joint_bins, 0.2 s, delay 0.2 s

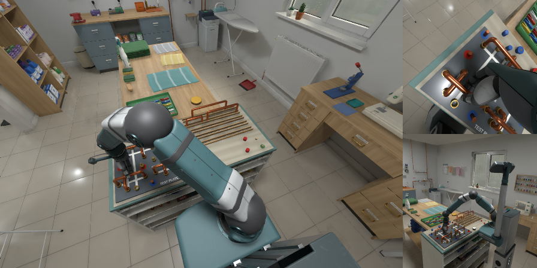R joints -42 43 93 45 40, 421 369 93, -61 -2 -79, 79 2 -61, 10, tips 15 34 125, 24 59 125, 6 59 125. Torso joints 727. Base. Head -21 51. Camera 11 146 792, 58 -22 -78, -35 -94 0

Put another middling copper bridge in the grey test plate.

128 128 129 127 128 0 128 128 128 128 128 128 128 128 128 128 128 128 128 128 128
